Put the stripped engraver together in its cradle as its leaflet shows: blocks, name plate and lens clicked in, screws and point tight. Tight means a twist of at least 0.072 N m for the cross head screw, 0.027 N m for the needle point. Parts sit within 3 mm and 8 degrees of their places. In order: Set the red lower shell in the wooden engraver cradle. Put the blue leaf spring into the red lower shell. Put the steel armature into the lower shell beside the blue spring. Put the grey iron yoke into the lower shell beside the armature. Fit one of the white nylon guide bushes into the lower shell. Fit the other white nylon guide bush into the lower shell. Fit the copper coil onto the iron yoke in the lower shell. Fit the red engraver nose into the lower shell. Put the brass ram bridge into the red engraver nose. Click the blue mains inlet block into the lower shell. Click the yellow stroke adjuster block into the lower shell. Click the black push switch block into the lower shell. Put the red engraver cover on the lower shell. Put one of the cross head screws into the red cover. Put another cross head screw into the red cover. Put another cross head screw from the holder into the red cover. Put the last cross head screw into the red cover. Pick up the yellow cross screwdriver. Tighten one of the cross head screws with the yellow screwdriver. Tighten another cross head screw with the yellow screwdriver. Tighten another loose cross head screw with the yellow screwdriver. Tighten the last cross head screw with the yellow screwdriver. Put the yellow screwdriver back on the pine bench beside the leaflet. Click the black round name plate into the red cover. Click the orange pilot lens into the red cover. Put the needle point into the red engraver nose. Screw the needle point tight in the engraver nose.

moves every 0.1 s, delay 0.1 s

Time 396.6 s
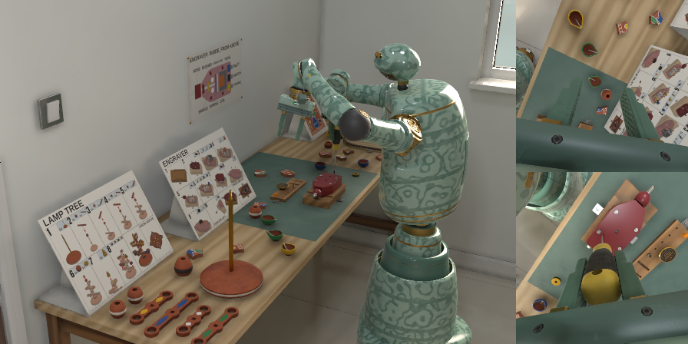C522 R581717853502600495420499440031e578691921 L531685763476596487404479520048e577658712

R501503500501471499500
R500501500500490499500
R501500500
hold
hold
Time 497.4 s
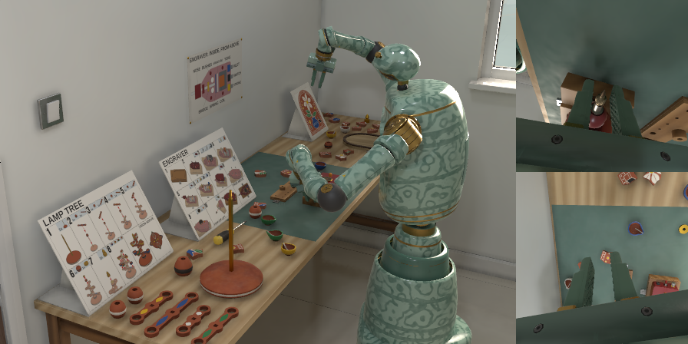C522 R565685928483596521596521480021e628656956 L556766820531590530412516544021e566726735

L503497499482500467500
L502498499482500467500
L502497499485500470500
L501497500491500483500
L501499500497500495500
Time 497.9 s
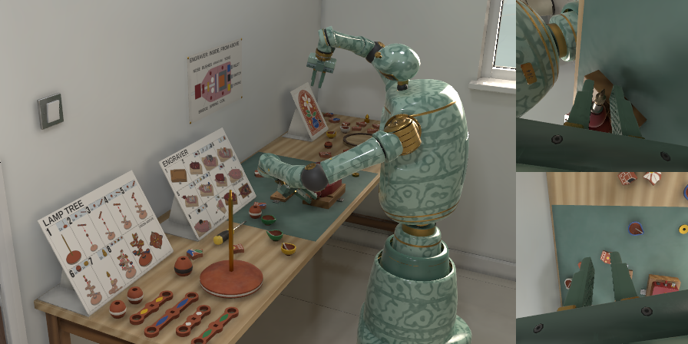C522 R564685928484596521596521480021e628656956 L556765819578562506440574530021e553717758

hold
hold
L500499500500500500487
hold
hold
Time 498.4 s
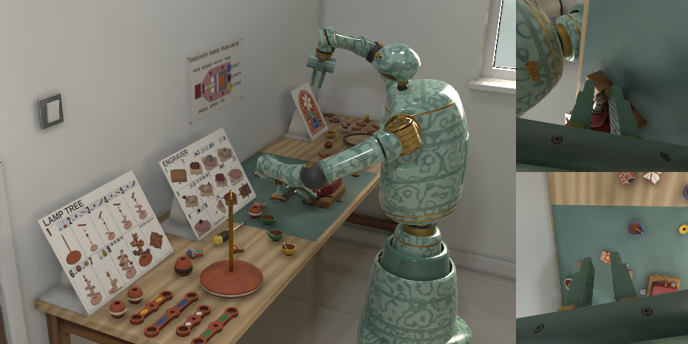C522 R564685928483596521596521480021e628656956 L557765819579561506440574530010e553717758

hold
L500500500502500503500
L500501500507500513497
L500501501512500523500e512511469
L499501501514500527500
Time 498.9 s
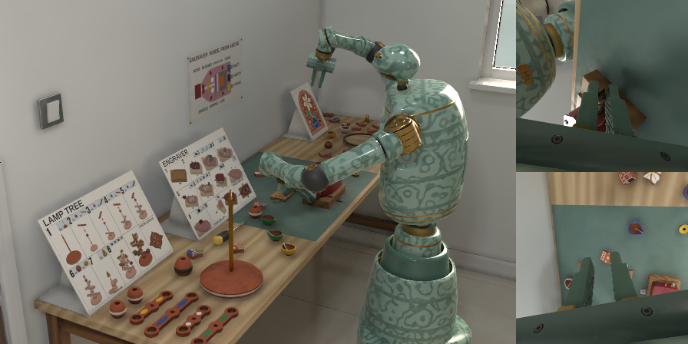C522 R564685928484596521596521480021e628656956 L556766819566574512428559536010e555719751

L498500501515500528500
L498500501515500528500
L499500501515499528500
L499500501514499528500
L498500502514500528500
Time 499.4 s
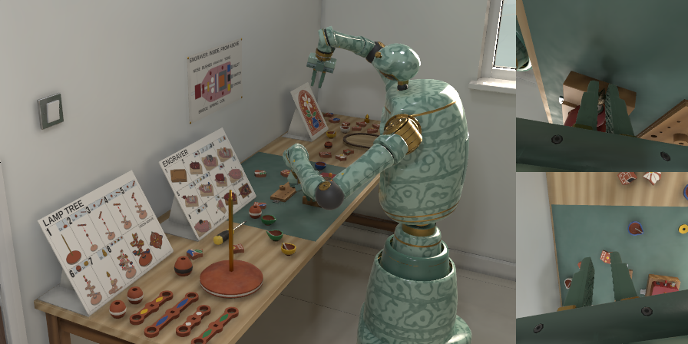C522 R565685928484596521596521480021e628656956 L555766820525591533411509544010e564725736

L498499502515500528500
L498499501515500528500
L499499501515500528500e541519476
L499499501515499528500
L498499501515499529500
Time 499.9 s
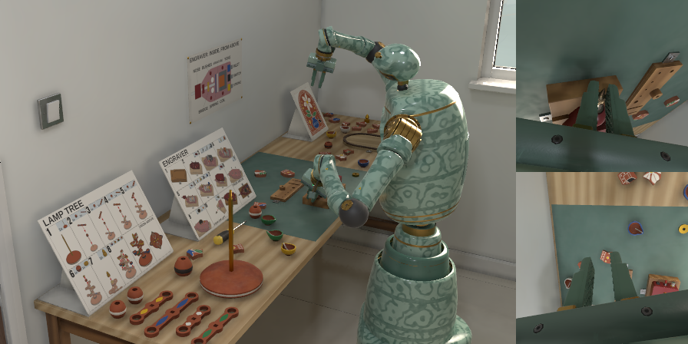C522 R565685928483596521596521480021e628656956 L554766820474577558424447537010e587735720

L499498501513500526500
L500499500507500516500
hold
hold
hold
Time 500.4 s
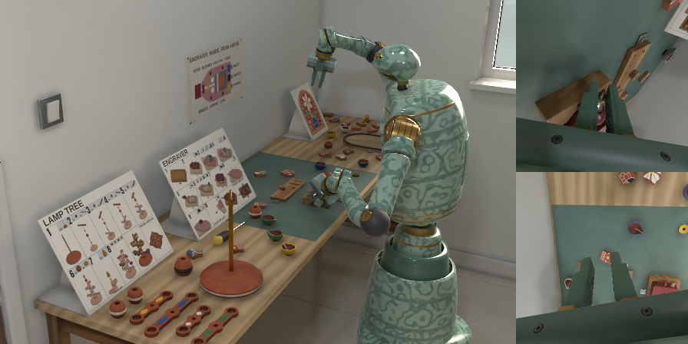C522 R565685928483596521596521480021e628656956 L554765821457561566440426530010e598738715

L500501500501500500511
L500500500
hold
hold
L500500500498500497500
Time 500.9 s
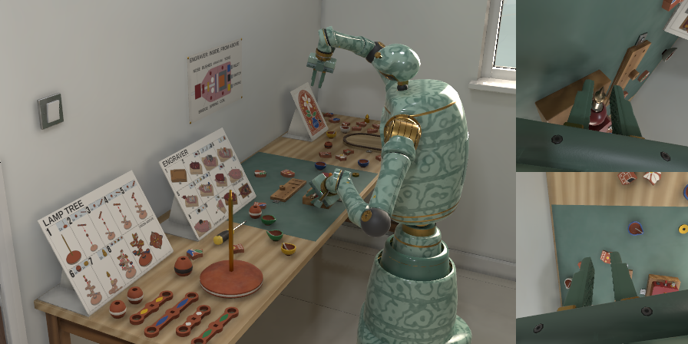C522 R565685928483596521596521480021e628656956 L554765821457561567440425530021e598738715

L501502499492500484500
L502503499486500472500
L503502500483501467500
L503501499483501467500
L503499498482501466500
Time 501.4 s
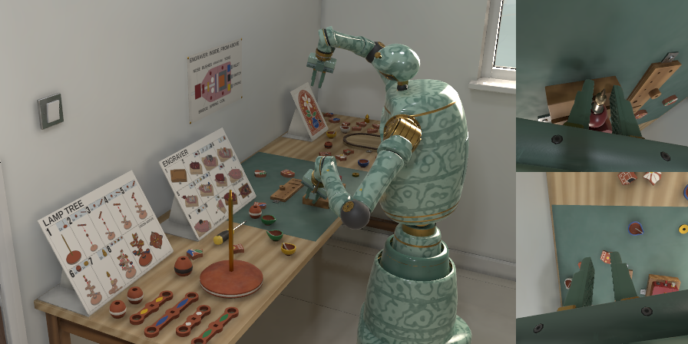C522 R564685928483596521596521480021e628656956 L554766820491586550415468541021e578733725

L504499498482501466500
L503499498483501466500
L503499498483501466500
L503498498482501466500
L503497499482500467500
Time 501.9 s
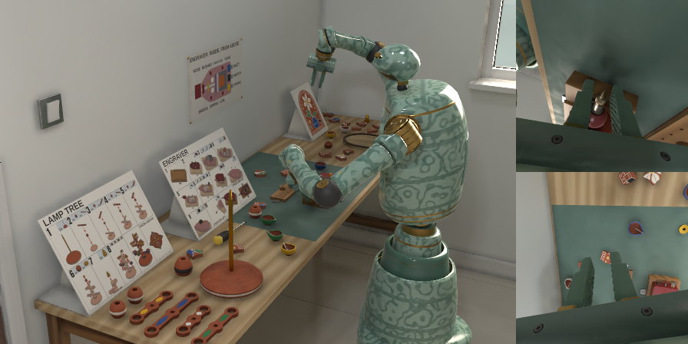C522 R565685928483596521596521480021e628656956 L556766820543587525415530543021e562724738

L503497499482500467500
L502497499485500470500
L500498500491500483500
L500499500497500495500
hold
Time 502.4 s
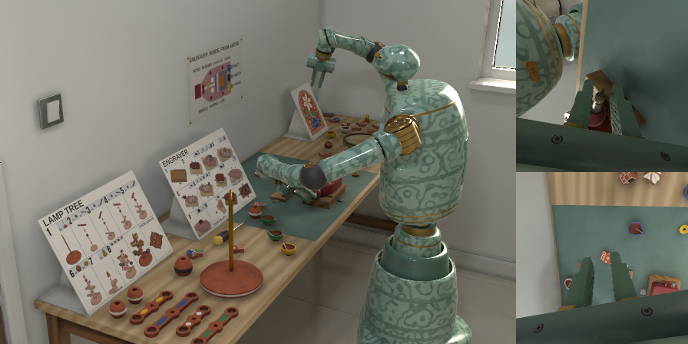C522 R564685928484596521596521480021e628656956 L556765819579561506440574530021e553717758

hold
L501500500500500500487
hold
hold
hold
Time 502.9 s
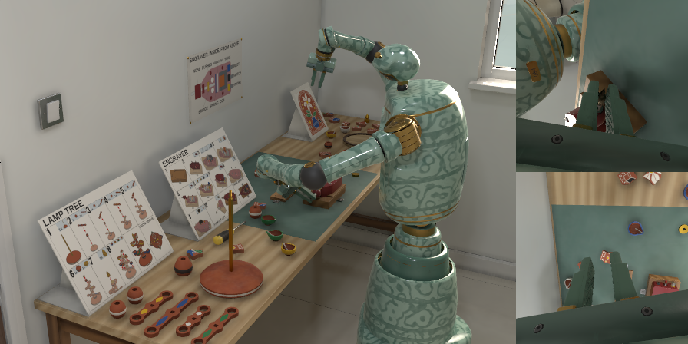C522 R565685928483596521596521480021e628656956 L557765819579561506440574530010e553717758

L500500500502500503497
L500501500507500513500
L500501501512500523500e512511469
L499501501514499528500
L498500501514499528500
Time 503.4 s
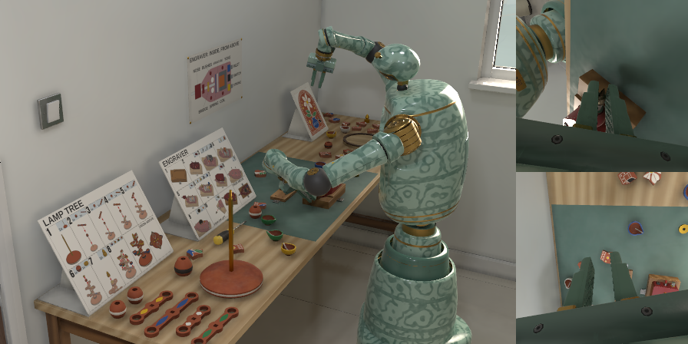C522 R565685928483596521596521480021e628656956 L556766819558580516422549539010e557720747

L498500502515500528500
L498500502515500528500
L499500501515500528500
L499500501514500528500
L499500501514499528500
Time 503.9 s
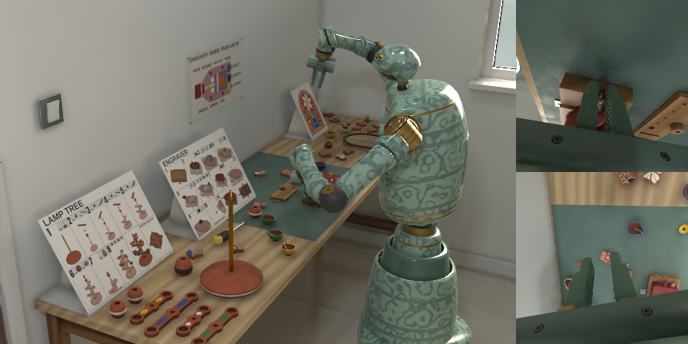C522 R565685928484596521596521480021e628656956 L555766820516591537411497545010e567726733

L498499501515499528500e538520476
L498499501515500528500
L498499501515500528500
L498499501515499528500
L499498501513499526500
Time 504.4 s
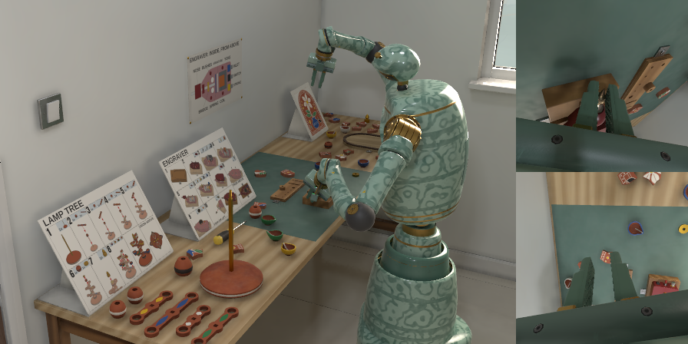C522 R565685928483596521596521480021e628656956 L554765821470574560427442536010e587735720

L500499500507500516500
hold
L500501500
hold
hold
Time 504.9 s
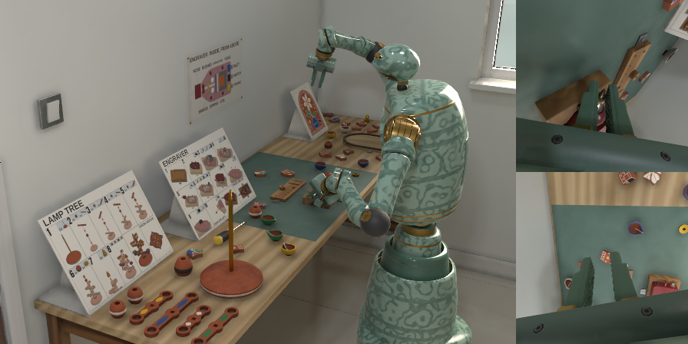C522 R565685928483596521596521480021e628656956 L554765821457561566440426530010e598738716

L500500500501500500511
L500500500
hold
hold
L500500500498500497500
L501502500492500485500
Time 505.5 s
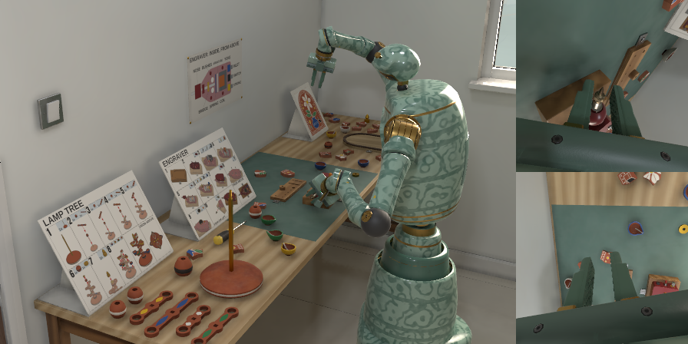C522 R565685928483596521596521480021e628656956 L554765821458561567440426530021e598738716

L502502500486500473500
L503502499483501467500
L503501498483501466500
L503500498483501466500
L503499498482501466500
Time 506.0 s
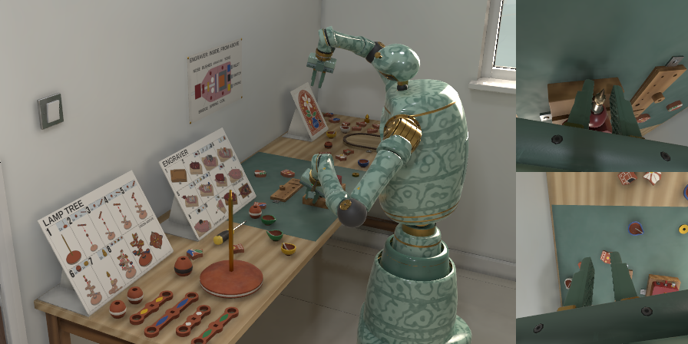C522 R564685928483596521596521480021e628656956 L554766820492586550415468541021e578733725

L503498498482501466500
L503498499482501466500
L503498499483501466500
L503498498483500467500
L503498498482500467500
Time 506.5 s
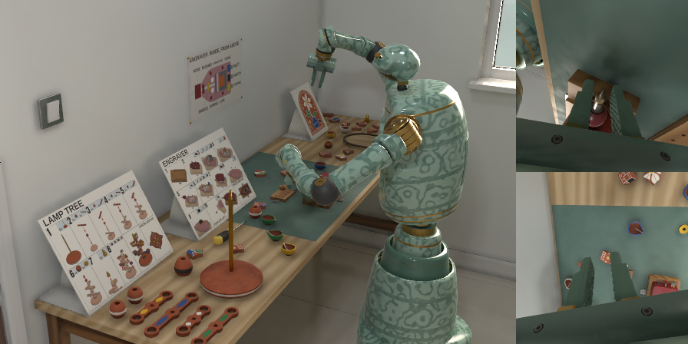C522 R565685928483596521596521480021e628656956 L556766820549585522417537542021e559722743

L502497499484500470500
L500497500491500483500
hold
hold
L501500500500500500500
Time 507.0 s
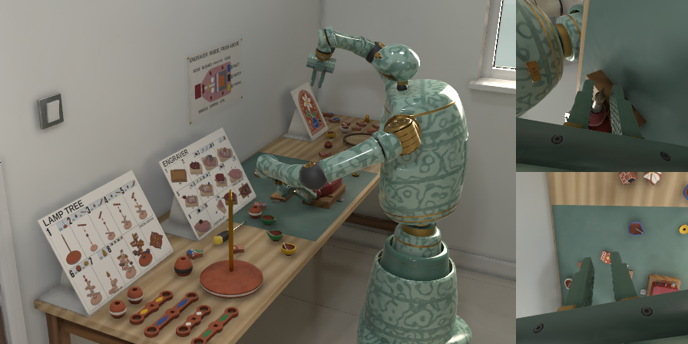C522 R564685928483596521596521480021e628656956 L556765819579561506440574530021e553717758

hold
hold
L501499500500500500487
hold
hold
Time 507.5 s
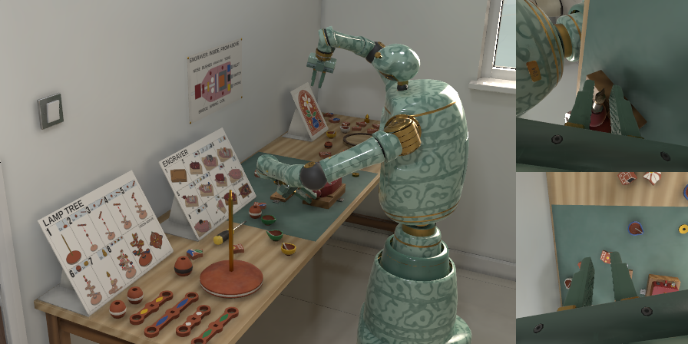C522 R565685928483596521596521480021e628656956 L557765819579561506440574530010e553717758

hold
L500500500502500503497
L500501500507500513500
L500501500512500523500
L499501501514500528500e517514465
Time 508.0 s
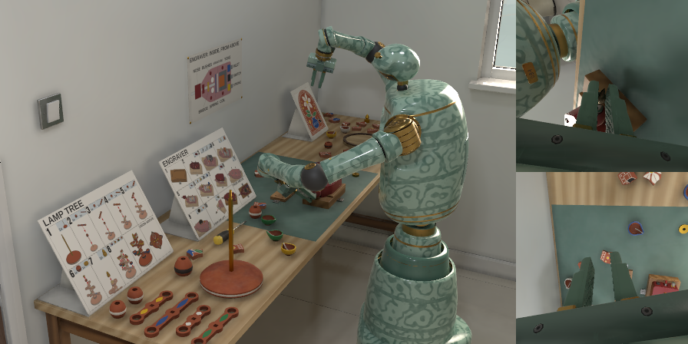C522 R564685928484596521596521480021e628656956 L556765819570570510431564534010e555719750

L498501501515500528500
L498500501515499528500
L499500501514499528500
L498500501514500528500
L498500502515500528500
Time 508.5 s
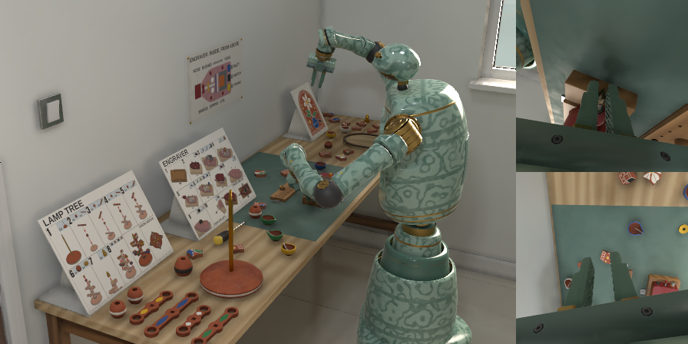C522 R565685928484596521596521480021e628656956 L555766820525591532411509544010e567727734

L498500502515500528500
L499499501515500528500
L499499501515500528500
L498499501514499528500
L498499501514499529500
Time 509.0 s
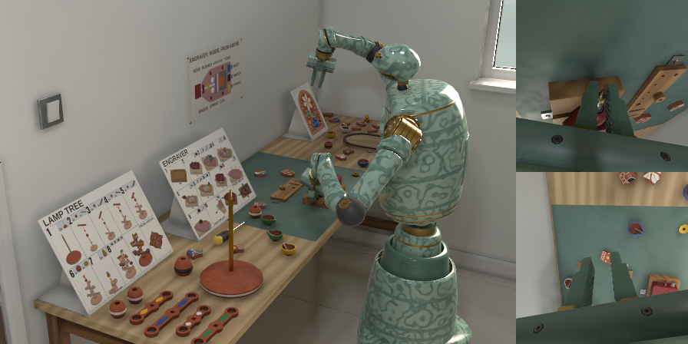C522 R565685928483596521596521480021e628656956 L554766820483582554419457540010e582734722

L499498500513499526500
L500499500508500516500
hold
hold
hold
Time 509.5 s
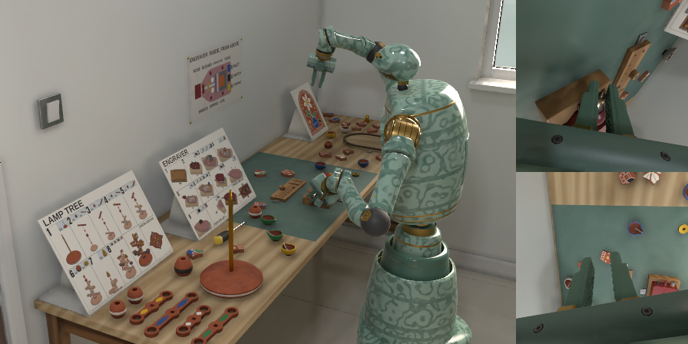C522 R565685928483596521596521480021e628656956 L554765821457561567440425530010e598738715

hold
L500500500500500500511
hold
hold
hold
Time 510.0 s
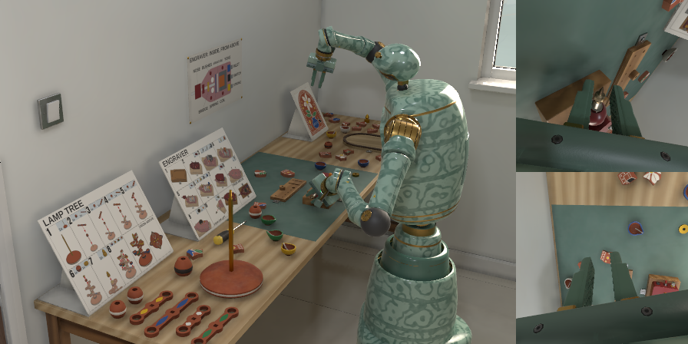C522 R565685928483596521596521480021e628656956 L554765821457561567440426530021e598738715

L500500499499500497500
L501501499493500484500
L502502500486500472500e458494520
L503502500483501468500
L503501499483501467500
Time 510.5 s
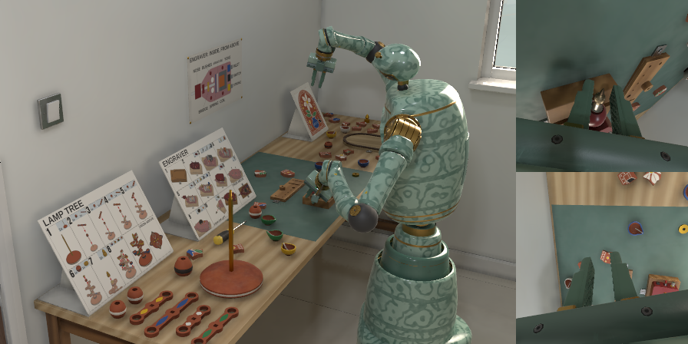C522 R565685928483596521596521480021e628656956 L554766821476578557423449538021e589736719

L503500498483501466500
L504499498482501466500
L503498498482501466500
L503498499482501466500
L503498499483501466500
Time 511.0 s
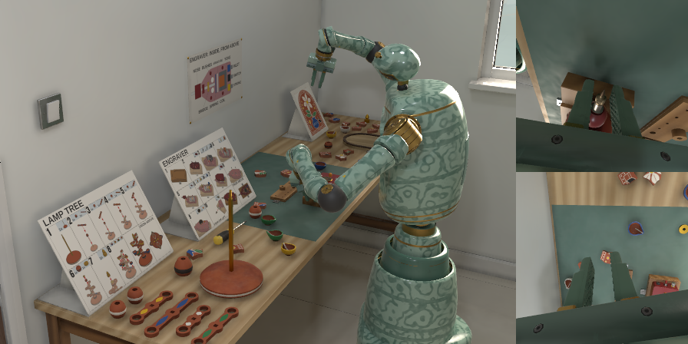C522 R565685928483596521596521480021e628656956 L556766820537589527413523543021e562724739

L503498498483500467500
L503498498483500467500
L502497499484500470500
L500497500491500483500
L500498500497500495500
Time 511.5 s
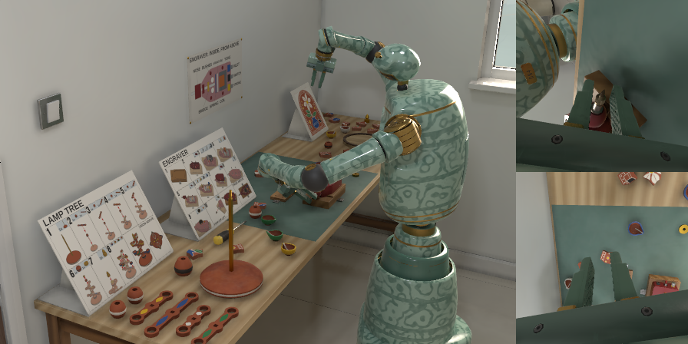C522 R564686928484596521596521480021e628656956 L556765819578562506439574530021e553717758

hold
hold
L500500501500500500487
hold
hold
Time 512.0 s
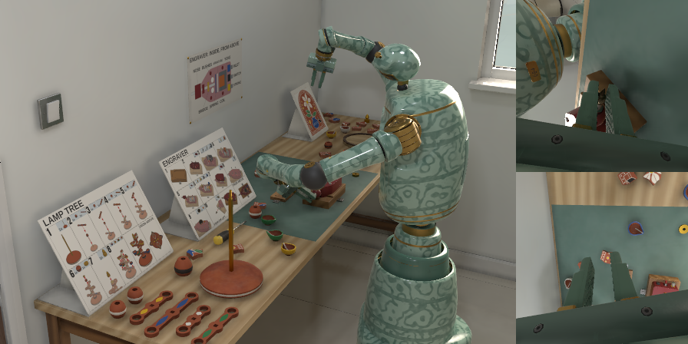C522 R564685928483596521596521480021e628656956 L556765819579561506440574530010e553717758

hold
L501500500502500503497
L501501500507500513500
L500501500512500523500
L499501501514499527500e516514465
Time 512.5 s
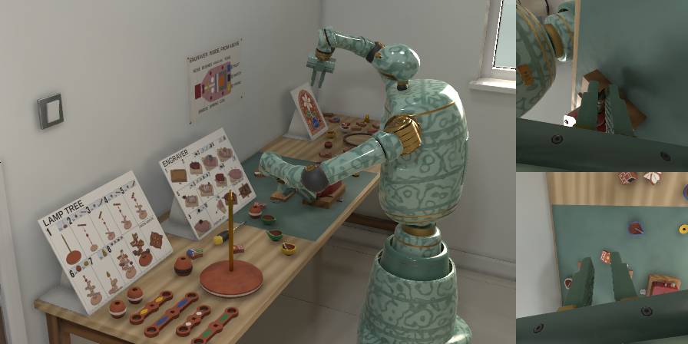C522 R564685928484596521596521480021e628656956 L556765819566574512428559536010e555719751

L498500501515499528500
L498500501515500528500
L499500501514500528500
L499500501514500528500
L498500502515500528500
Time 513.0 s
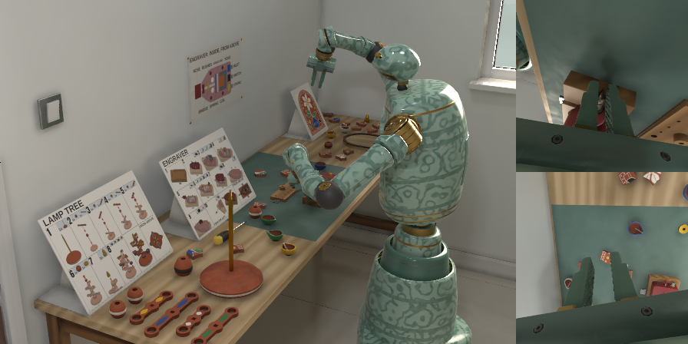C522 R565685928483596521596521480021e628656956 L555766820526591532411509544010e564725737

L498500502515500528500
L498499501515499528500
L498499501515499528500e542519477
L498499501514499528500
L498499501514499529500
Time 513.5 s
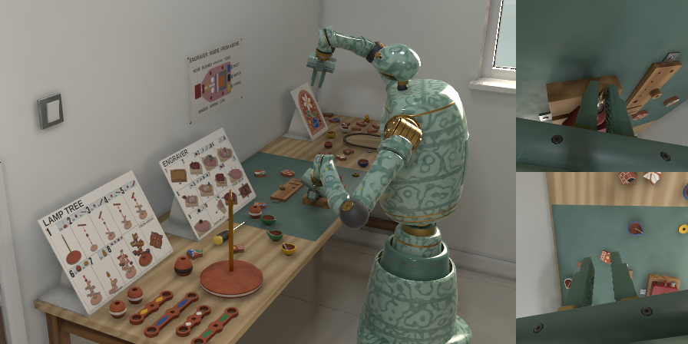C522 R565685928483596521596521480021e628656956 L554765820475577558424447537010e587736720

L498499501513500527500
L500499500508500516500
hold
hold
hold
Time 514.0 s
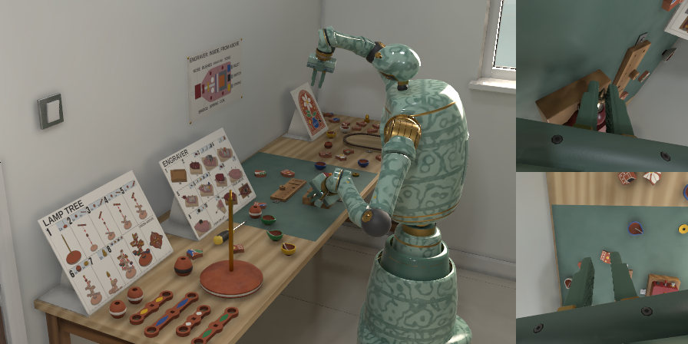C522 R565685928483596521596521480021e628656956 L554765821457561567440426530010e599738715

L500500500500500500511
hold
hold
hold
L500501500499500497500
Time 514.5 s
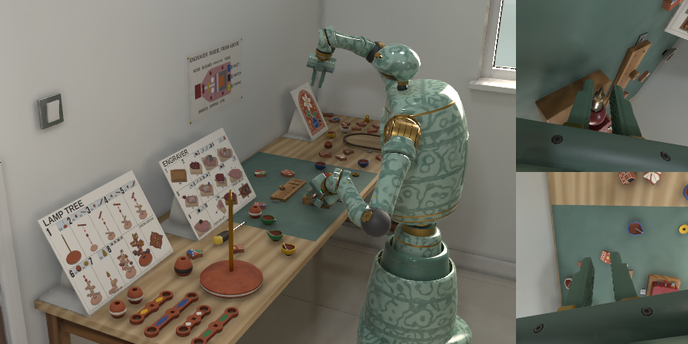C522 R565685928483596521596521480021e628656956 L554765821457561567440426530021e599738715

L500502500493500486500
L501502500487500475500
L503501499484501469500
L503500499484501468500
L503500498483501468500
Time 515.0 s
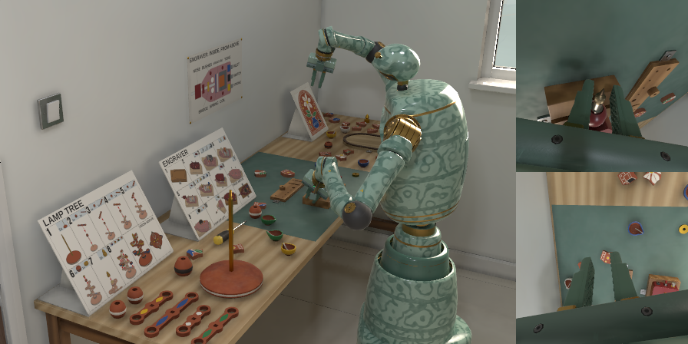C522 R564685928483596521596521480021e628656956 L554766820484583553418459540021e585735722

L503500498485501472500
L502498499491501483500
hold
L501499500499500499500
hold
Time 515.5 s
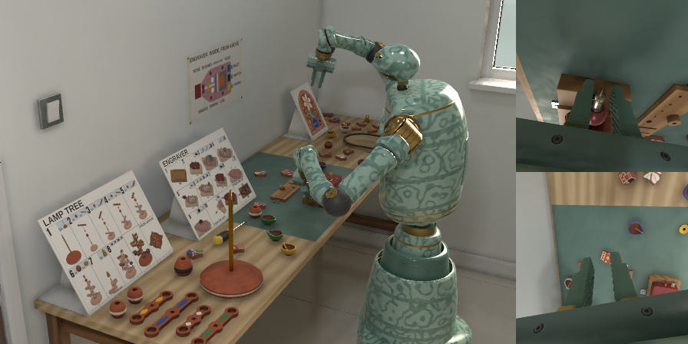C522 R565685928483596521596521480021e628656956 L555766820513591539411494545021e570728731

L500500500
L500500499500500500479
hold
hold
hold
L500500500501500502500
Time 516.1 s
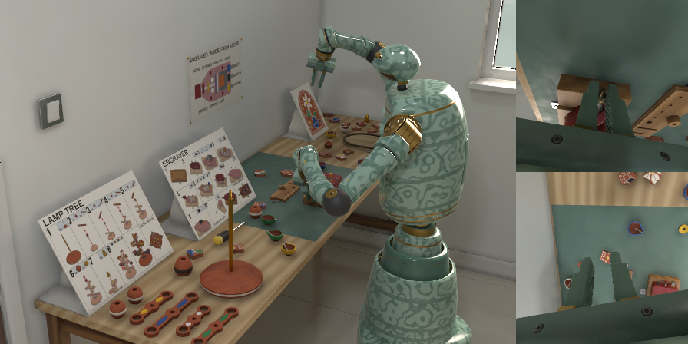C522 R565685928483596521596521480021e628656956 L555766820513591539411494544010e569728731

L500500501507500513500
L499499501512500523500
L498499501514499528500e540519477
L498498501515499529500
L498498501515499529500
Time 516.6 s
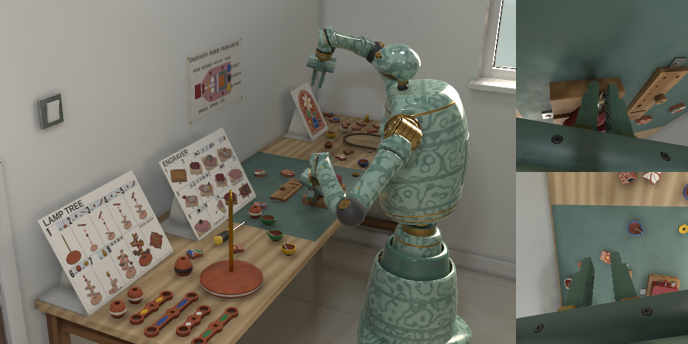C522 R565685928483596521596521480021e628656956 L554766820484583553418459540010e580734724

L498498501514500527500
L499497500510500520500
L500497500505500512500
L500499500502500506500
L500499500502500503500
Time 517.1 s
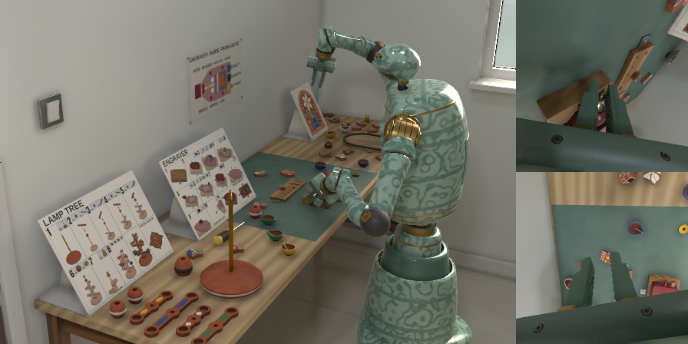C522 R565685928483596521596521480021e628656956 L554765821458563566439427531010e598738716

hold
hold
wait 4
L500499500500499500512
hold
hold
